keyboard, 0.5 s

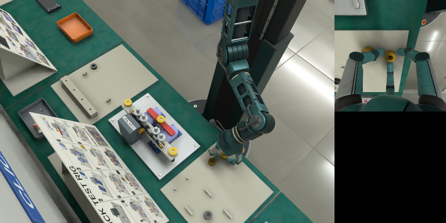R 246 1034 422, 0 100 0, 98 0 19, 38, tips 0 -27 152, 24 14 153, -24 14 152. Base. Camera 1051, 3 86 50, 100 -3 0

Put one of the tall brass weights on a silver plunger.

> x14 thumb 0 7 0 index -8 -5 0 middle 6 -5 0
